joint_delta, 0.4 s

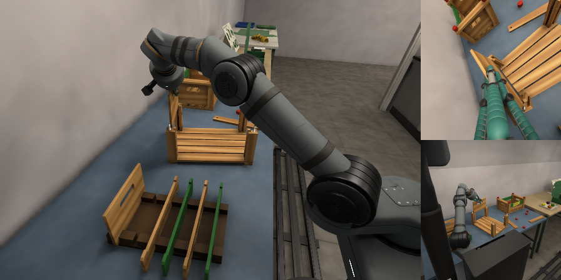R joints -17 42 52 40 -61 71 45, 701 -373 1036, 18 -72 -67, -97 -22 -3, 13. Torso joints 682. Base. Camera 395 383 1361, 17 -81 -56, -97 -23 3

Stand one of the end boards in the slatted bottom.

R486516506509500484514487 B500500500
